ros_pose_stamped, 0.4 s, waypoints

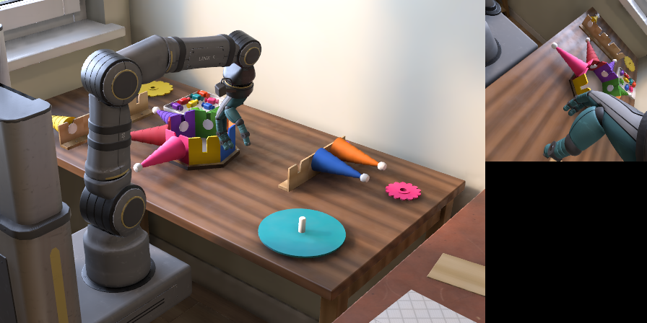R 378 -42 120, -5 -46 -89, 15 87 -46, 62, tips 13 1 104, 18 76 105, 3 77 105. Base. Camera -733 -1004 844, 67 57 -46, 65 -76 1
pose: {position: {x: 0.3776, y: -0.0422, z: 0.1198}, orientation: {x: -0.080, y: -0.968, z: 0.239, w: 0.005}}
gripper: {position: 0.0625}
thumb: {thumb_x: 0.0127, thumb_y: 0.0014, thumb_z: 0.1044}
index: {index_x: 0.0181, index_y: 0.0760, index_z: 0.1052}
middle: {middle_x: 0.0031, middle_y: 0.0770, middle_z: 0.1052}
base: {forward: 0.0000, left: 0.0000, turn_left: 0.000}

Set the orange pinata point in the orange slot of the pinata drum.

pose: {position: {x: 0.4729, y: -0.0847, z: 0.1161}, orientation: {x: -0.327, y: -0.933, z: 0.145, w: 0.038}}
gripper: {position: 0.0629}
thumb: {thumb_x: 0.0128, thumb_y: 0.0015, thumb_z: 0.1043}
index: {index_x: 0.0180, index_y: 0.0754, index_z: 0.1051}
middle: {middle_x: 0.0032, middle_y: 0.0777, middle_z: 0.1052}
base: {forward: 0.0000, left: -0.0001, turn_left: 0.000}
